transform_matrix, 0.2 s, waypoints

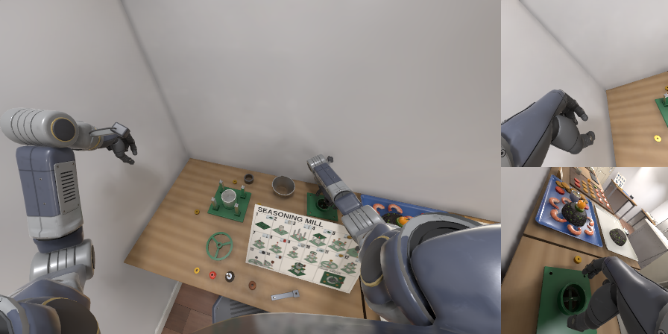R 420 -447 69, 0 0 -100, -78 -63 0, 80, tips 15 -1 124, 24 94 126, 6 94 125, -10 40 67, -21 39 59. L 523 300 421, 1 2 -100, -100 2 -1, 12, tips 15 -28 124, 15 -66 126, 6 -43 74, -10 -40 66, -21 -39 60. Base. Camera 108 -13 821, 61 -10 -79, -17 -99 0
right matrix: 0.630 -0.777 -0.004 0.420 -0.777 -0.630 -0.003 -0.447 0.000 0.005 -1.000 0.069; gripper: 0.080; thumb: 0.015 -0.001 0.124; index: 0.024 0.094 0.126; middle: 0.006 0.094 0.125; ring: -0.010 0.040 0.067; little: -0.021 0.039 0.059
left matrix: -0.024 -1.000 0.012 0.523 -1.000 0.024 0.017 0.300 -0.017 -0.011 -1.000 0.421; gripper: 0.012; thumb: 0.015 -0.028 0.124; index: 0.015 -0.066 0.126; middle: 0.006 -0.043 0.074; ring: -0.010 -0.040 0.066; little: -0.021 -0.039 0.060
base: 0.000 0.000 0.000

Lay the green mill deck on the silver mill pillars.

right matrix: 0.631 -0.776 -0.004 0.421 -0.776 -0.631 -0.003 -0.446 -0.001 0.005 -1.000 0.063; ring: -0.010 0.039 0.066; little: -0.021 0.039 0.060
left matrix: -0.024 -1.000 0.011 0.524 -1.000 0.024 0.018 0.300 -0.018 -0.010 -1.000 0.421; gripper: 0.011; index: 0.015 -0.065 0.125; middle: 0.006 -0.044 0.074
